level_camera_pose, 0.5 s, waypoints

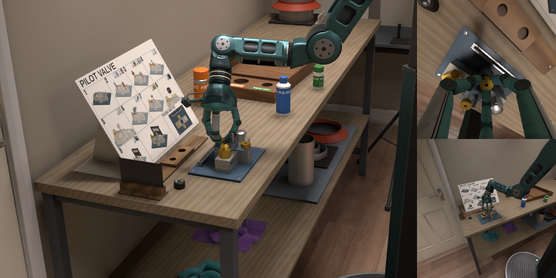R 7 717 1625, 0 100 0, 23 0 97, 21, tips 0 -19 152, 17 10 152, -16 9 152. Base. Camera 1636, -1 40 91, 100 3 0
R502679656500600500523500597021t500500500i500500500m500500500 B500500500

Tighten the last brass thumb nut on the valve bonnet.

R502679656500600500461500592024t500498500i500500499m498502500
